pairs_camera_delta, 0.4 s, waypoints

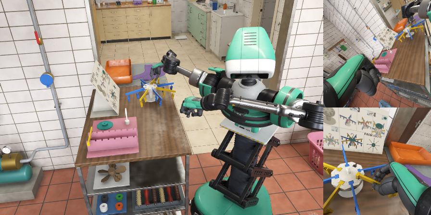R -51 -218 1986, -11 98 19, -94 -16 30, 2, tips 15 39 124, 23 56 125, 7 56 125, -10 43 55, -22 42 51. L 118 36 1147, -23 70 68, 70 60 -38, 0, tips 21 -44 80, 17 -48 124, 6 -44 74, -10 -40 66, -22 -39 60. Base. Camera 907, -4 -87 -49

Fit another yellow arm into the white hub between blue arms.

R: position x=+0 y=+5 z=+4 grip=-2 thumb thumb_x=+1 thumb_y=+11 thumb_z=-4 index index_x=-1 index_y=-5 index_z=-2 middle middle_x=+0 middle_y=-5 middle_z=-2 ring ring_x=+0 ring_y=+0 ring_z=+0 little little_x=+1 little_y=+0 little_z=+0 | L: position x=+0 y=+0 z=+0 thumb thumb_x=+0 thumb_y=+0 thumb_z=+0 index index_x=+0 index_y=-1 index_z=+0 middle middle_x=+0 middle_y=+1 middle_z=+0 ring ring_x=+0 ring_y=+0 ring_z=+0 little little_x=+0 little_y=+0 little_z=+0 | base forward=+0 left=+0 turn_left=+0.0
